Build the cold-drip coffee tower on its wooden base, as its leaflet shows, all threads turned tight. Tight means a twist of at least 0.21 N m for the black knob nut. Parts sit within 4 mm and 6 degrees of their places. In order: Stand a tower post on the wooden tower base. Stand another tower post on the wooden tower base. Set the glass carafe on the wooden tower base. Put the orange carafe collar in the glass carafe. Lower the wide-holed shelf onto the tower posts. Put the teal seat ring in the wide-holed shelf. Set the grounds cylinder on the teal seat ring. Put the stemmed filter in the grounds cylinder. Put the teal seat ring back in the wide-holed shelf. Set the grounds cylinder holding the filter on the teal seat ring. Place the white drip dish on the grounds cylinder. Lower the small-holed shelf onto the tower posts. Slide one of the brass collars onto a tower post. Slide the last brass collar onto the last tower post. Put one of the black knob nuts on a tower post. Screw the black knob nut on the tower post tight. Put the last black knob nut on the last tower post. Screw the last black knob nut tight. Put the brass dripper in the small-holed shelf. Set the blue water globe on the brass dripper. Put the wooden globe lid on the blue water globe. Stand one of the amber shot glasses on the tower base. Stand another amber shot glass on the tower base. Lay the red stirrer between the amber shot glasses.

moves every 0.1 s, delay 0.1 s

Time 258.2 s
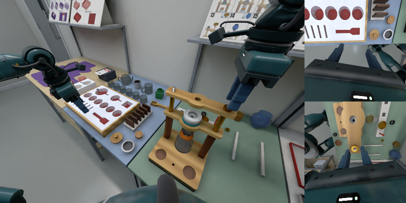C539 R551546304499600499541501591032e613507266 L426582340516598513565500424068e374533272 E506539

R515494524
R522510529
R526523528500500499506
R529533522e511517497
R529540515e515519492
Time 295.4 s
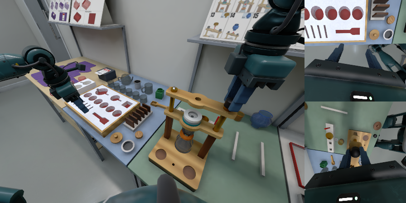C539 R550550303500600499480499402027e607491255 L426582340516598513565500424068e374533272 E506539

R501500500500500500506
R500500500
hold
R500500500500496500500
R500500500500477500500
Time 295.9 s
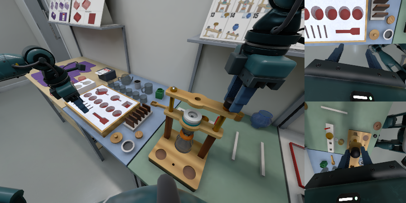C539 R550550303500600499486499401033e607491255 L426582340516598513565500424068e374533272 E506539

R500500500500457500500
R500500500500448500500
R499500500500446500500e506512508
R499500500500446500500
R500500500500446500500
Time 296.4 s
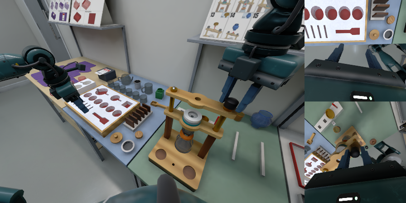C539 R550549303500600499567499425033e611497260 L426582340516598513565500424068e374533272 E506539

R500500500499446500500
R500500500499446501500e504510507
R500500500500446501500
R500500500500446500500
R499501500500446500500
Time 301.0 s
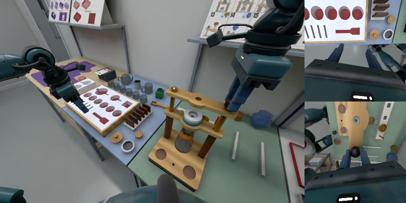C539 R550549303500600499551501586027e613503263 L426582340516598513565500424068e374533272 E506539

R500500500500554499500
R500500500500554499500
R501500500500554499500e495487492
R501500500500554499500
R501500500500554499500
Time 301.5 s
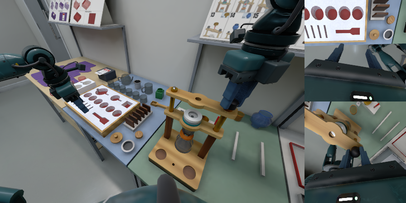C539 R550550303499600498600501493027e610497259 L426582340516598513565500424068e374533272 E506539

R501500500500554499500e492485491
R501500500500554499500e493489493
R501500500500554498500e496494497
R501500500500554499500e498499501
R500500500500554499500e498498500
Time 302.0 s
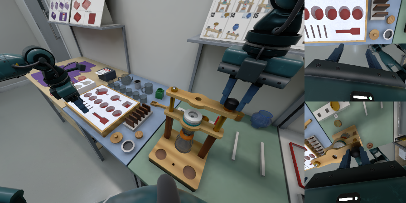C539 R550550303499600499548499412027e608493256 L426582340516598513565500424068e374533272 E506539

R500500500500554499500e499499501
R500500500500551499500
R501500500500532500500
R500500500500512500500
hold
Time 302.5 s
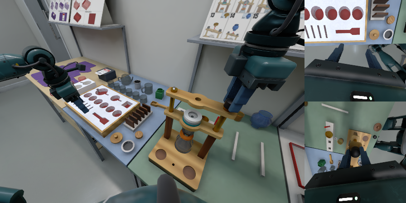C539 R550550303500600499481499402027e607491256 L426583340516598513565500424068e374533272 E506539

hold
R501500500500499500510
R501500500500499500506
R500500500500500500500
hold
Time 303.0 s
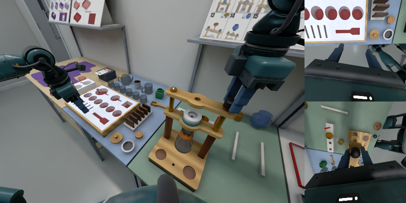C539 R550550303500600499481499402033e607491256 L426583340516598513565500424068e374533272 E506539

R500500500500496500500
R500500500500477500500
R500500500500458500500
R500500500500448500500
R500500500500446500500
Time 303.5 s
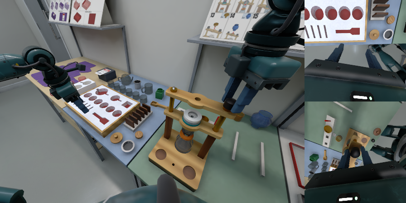C539 R550550303500600499523499403033e610496258 L426583340516598513565500424068e374533272 E506539

R499500500499445500500e505512508
R499501500500446500500
R499500500500446501500
R500500500500446501500e504511507
R500500500500445500500
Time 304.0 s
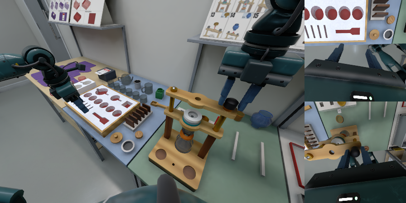C539 R550550303500600499597500477033e612502263 L426582340516598513565500424068e374533272 E506539

R500500499500445500500
R500501500500446500500e502510507
R500501500500446500500
R499500500500446500500
R500500500499446500500
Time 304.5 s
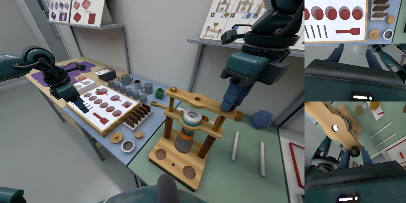C539 R550550303501600499571500571033e614508267 L426583340516598513565500424068e374533272 E506539

R500500500499446501500e501509505
R500500500500446501500
R500500500500445501500
R500500500500445500500
R500500500500446500500e500507505
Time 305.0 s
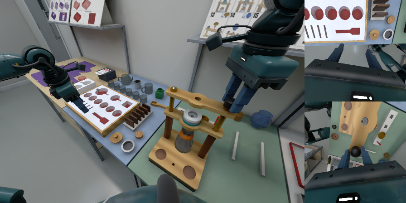C539 R550550303500600498487502599033e614514270 L426582340516598513565500424068e374533272 E506539

R500500500500446500500
R499500500500446501500
R499501500500446501500e500507504
R500500500500446500500e500499500
R500500499500445500500
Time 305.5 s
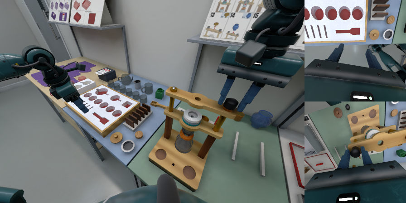C539 R550550303500600499409500542033e614517272 L426582340516598513565500424068e374533272 E506539

R500500500500445500500e500499499
R500501501500446500500e500498499
R500499500500446501500
R500500499500449501500
R500501500500468500500
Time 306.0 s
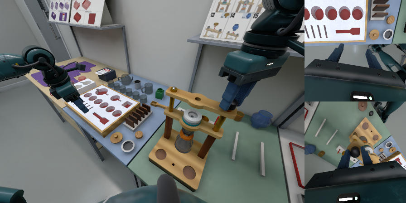C539 R550550303500600498421499439033e614519274 L426582340516598513565500424068e374533272 E506539

R500500500
hold
R500500500500500500481
hold
hold
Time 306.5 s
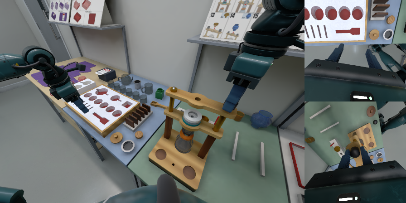C539 R550550303500600498428499431027e614520274 L426582340516598513565500424068e374533272 E506539

R500500500
R500500500500504500500
R500500500500522500500e501493495
R500500500500543500500
R500500500500552499500
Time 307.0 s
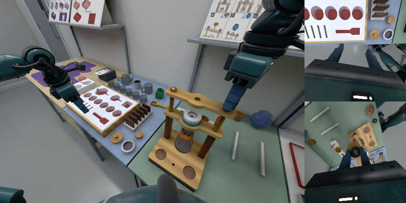C539 R550550303500600499414499449027e614518273 L426582340516598513565500424068e374533272 E506539

R501500500500554499500e500489494
R501500500500554499500
R501500500500554499500
R501500500500554499500e499490494
R501500500500555499500
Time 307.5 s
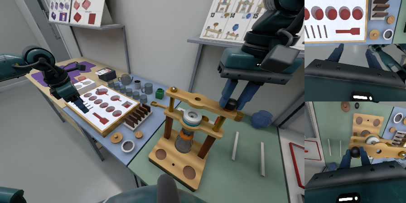C539 R550550303499600499411500545027e614513269 L426583340516598513565500424068e374533272 E506539

R500500500499555499500e498487493
R501500500499554499500
R501500500499554499500
R501500499499554499500e497489494
R500500499499554499500
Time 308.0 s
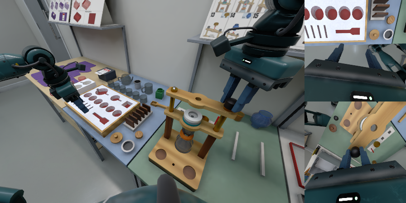C539 R550550303500600499490501600027e614507266 L426582340516598513565500424068e374533272 E506539

R500500499499554499500
R500500500499554499500e497488493
R501500500500555500500
R501500500500555500500
R501500500500554499500e495487492
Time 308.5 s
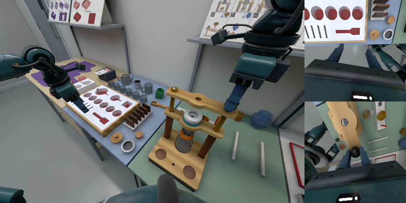C539 R550550303499600499585501553027e612501262 L426582340516598513565500424068e374533272 E506539

R500500500500554499500
R500500500500554499500
R501500500500554499500e493485492
R501500500500554499500
R501500500500554498500
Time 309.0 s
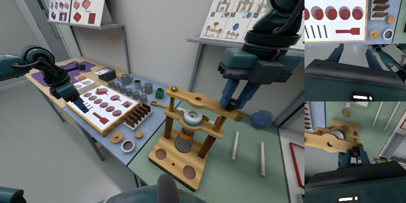C539 R550550303499600499590500456027e609494257 L426582340516598513565500424068e374533272 E506539

R501500500500554498500e495494497
R501500500500555499500e499499500
R501500500500553499500e499499500
R500500500500545499500
R500500500500535499500
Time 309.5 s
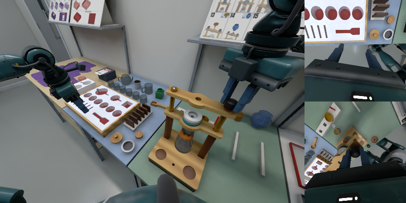C539 R550550303500600499517499402027e608492256 L426582340516598513565500424068e374533272 E506539

R501500500500528500500
R501500500500523500500
R501500500500514500500
R500500500500506500500
hold
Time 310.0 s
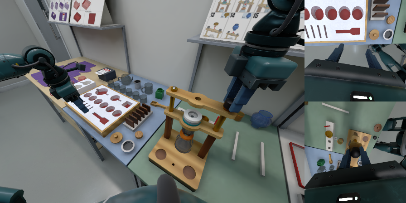C539 R550550303500600499485499401027e607490255 L426582340516598513565500424068e374533272 E506539

hold
R500500500500501500511
hold
hold
hold
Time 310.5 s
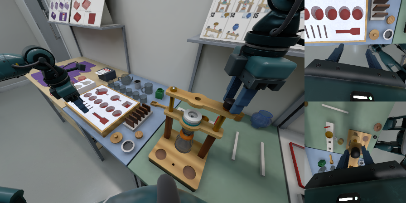C539 R550550303500600499485499401038e607490255 L426582340516598513565500424068e374533272 E506539

R500497500
R500491500
R500483500
R500475500500498500500e501501501
R504475500500496500500e504504501
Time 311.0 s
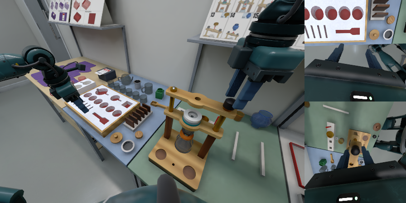C539 R550543303500600499486499401038e606489254 L426582340516598513565500424068e374533272 E506539

R513481501500495500500
R523492502500493500500
R534505503500490500500
R540516506500487499500
R540522508500486499500
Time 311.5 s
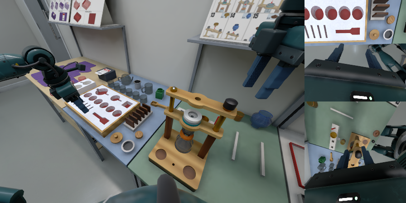C539 R566543305500600499504499400038e615497251 L426582340516598513565500424068e374533272 E506539

R531525512500487499500
R520527517501487500500
R511531522501486500500
R506537524500485499500e499510516
R503542523500483499500e497510518
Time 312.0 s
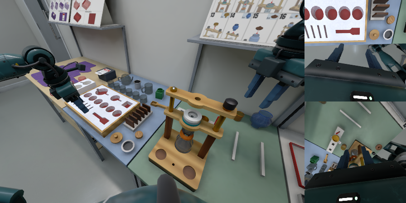C539 R574558314500600499528499404038e619506255 L426582340516598513565500424068e374533272 E506539

R502544520500482500500e499513517
R502543515501483500500e500513514
R501541510501484500500
R500534505501486500500
R500523502500491500500
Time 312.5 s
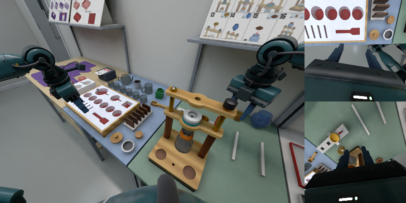C539 R575580321500600500555500417038e619513262 L426582340516598513565500424068e374533272 E506539

R500512500500495500500e503510503
hold
R500501500
hold
hold
B500500496
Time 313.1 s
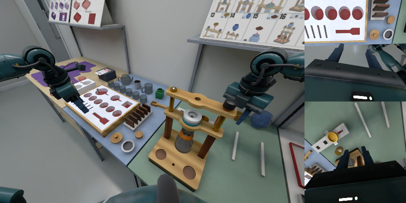C539 R575583321500600500559500419038e620516263 L426583340516598513565500424068e374533272 E506539

B500500484
B500500467
B500500451
B500500439
B500500434
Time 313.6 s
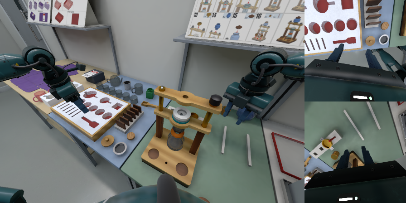C539 R575583321500600500559500419038e620516263 L426583340516598513565500424068e374533272 E506539

B500500435
B500500440
B500500450
B500500465
B500500483
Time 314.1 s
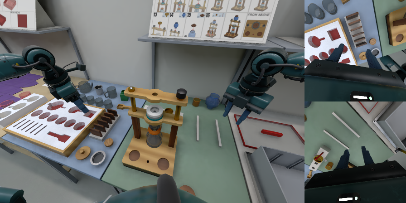C539 R575583321500600500559500419038e620516263 L426582340516598513565500424068e374533272 E506539

hold
hold
hold
R500500500
hold
hold
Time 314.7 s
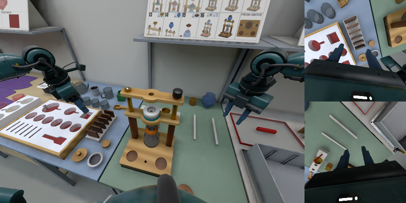C539 R575583321500600500559500419038e620516263 L426582340516598513565500424068e374533272 E506539

L501494498500503500476
L504486495499506501500
L511478487499510501500
L519475478499515502500
L526475471499518502500
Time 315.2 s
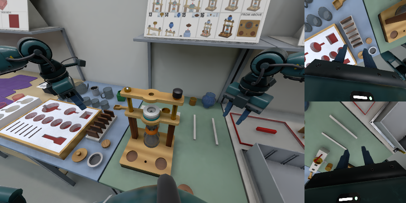C539 R575583321500600500559500419038e620516263 L432573333516598509550500413044e374531272 E506539

L531477468499519503500
L536481467498519503500
L540484467498519502500e512482514
L543488469499518502500
L545492470499518502500
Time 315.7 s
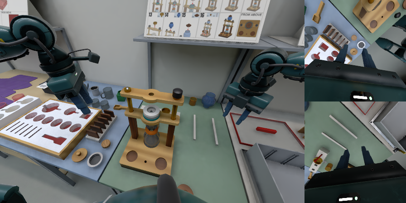C539 R575583321500600500559500419038e620516263 L453564316513599503517501402044e379523278 E506539

L546496470499518502500
L546499470499518502500
L546502469500517502500e534479526
L546504468500516502500e538478525
L545505468500516502500e542480525
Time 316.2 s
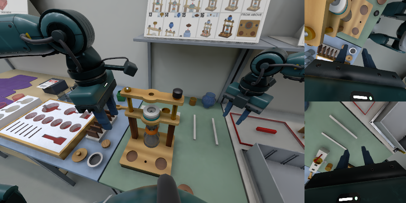C539 R575583321500600500559500419038e620516263 L476564300508600499488500401044e396512292 E506539

L544507469500516501500e547484524
L544512469500515501500e550486522
L543517470500515501500
L539526473500514501500
L533535477500514501500
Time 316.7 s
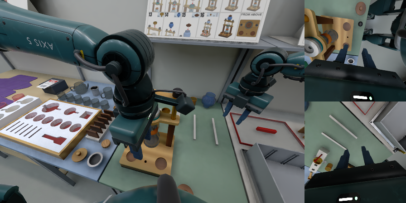C539 R575583321500600500559500419038e620516263 L500574283503600498458500409044e424506304 E506539

L526543481501514501500
L521548486501513500500e543516513
L515552490501512500500
L510554493501512500500
L506551496501511501500
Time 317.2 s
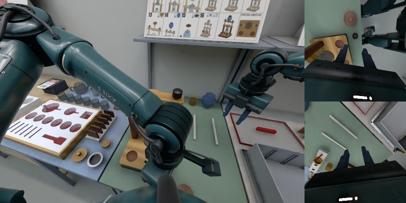C539 R575583321500600500559500419038e620516263 L508599277501600499439500420044e447516311 E506539

L504545498500509501500
L502533499500506500500
L500520500501504500500
L500509500
L500503500
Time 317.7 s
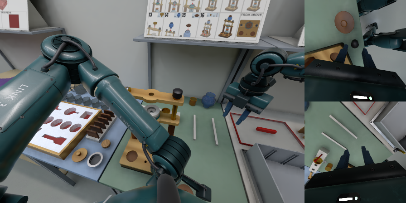C539 R575583321500600500559500419038e620516263 L509614276499600500431500427044e454525313 E506539

hold
hold
L500500500
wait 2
L500505501500500499500
L500512501
L500519500e506509501
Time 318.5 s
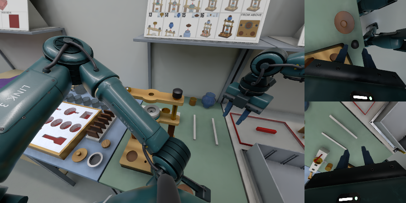C539 R575583321500600500559500419038e620516263 L509617276500600500431500427044e454526314 E506539

L501522500
L501519500
L500512500
L499506500
L500502500
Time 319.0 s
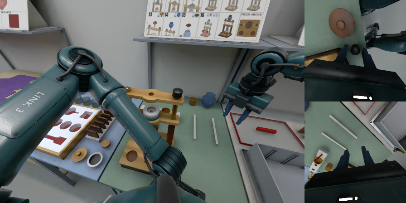C539 R575583321500600500559500419038e620516263 L509625276500600500431500427044e457531314 E506539

hold
L500500500500501500473
hold
hold
hold
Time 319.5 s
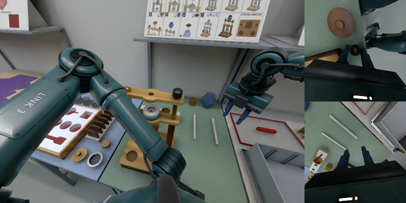C539 R575583321500600500559500419038e620516263 L509625276500600500431500428027e457531314 E506539

hold
hold
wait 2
L500493500500499500500
L500485500500498500500
L500472501500493500500
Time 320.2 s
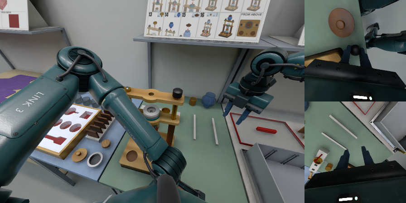C539 R575583321500600500559500419038e620516263 L509622276500600500432501427027e456529314 E506539

L500461501500487500500
L500452501500483500500
L500448502500482500500e483467492
L500446503500481501500
L500446504499481501500
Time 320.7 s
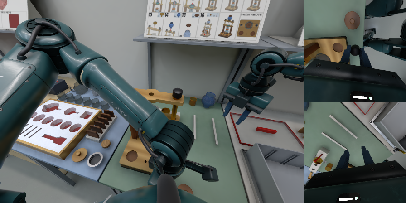C539 R575583321500600500559500419038e620516263 L509593277500600501460501409027e448514311 E506539

L500446506499481501500
L500446509500481500500
L501448514500481500500
L501449519500481501500e484478486
L500452525500481501500e486481486
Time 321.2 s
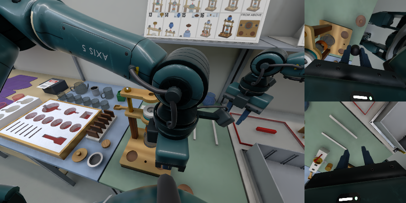C539 R575583321500600500559500419038e620516263 L509565284500600500494500400027e438501304 E506539

L499454529500481500500e486485488
L495457533500481500500
L490460535500481500500
L481468537500481500500
L473476538500481501500
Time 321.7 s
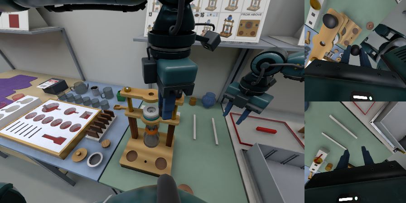C539 R575583321500600500559500419038e620516263 L503544303501600499529499404027e429496299 E506539

L467483539500481501500
L464488539501481501500
L463492537501482500500e475503493
L465496534500483500500
L471501527500486501500
